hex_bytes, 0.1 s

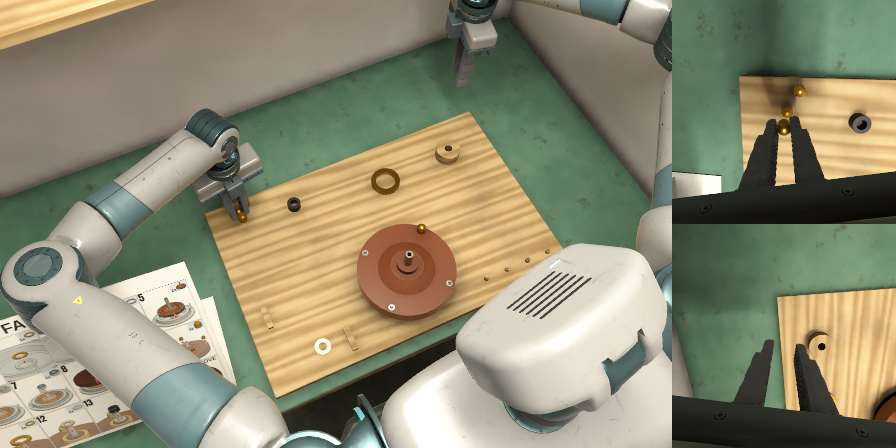R 227 951 823, 0 100 0, 20 0 -98, 27. L -224 1054 571, -1 100 1, 83 0 55, 16. Base. Camera 1128, -2 89 45, 100 3 0

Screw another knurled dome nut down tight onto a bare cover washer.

800800800800800800CAE6EE85F7D18027FD7C0FFF800800800
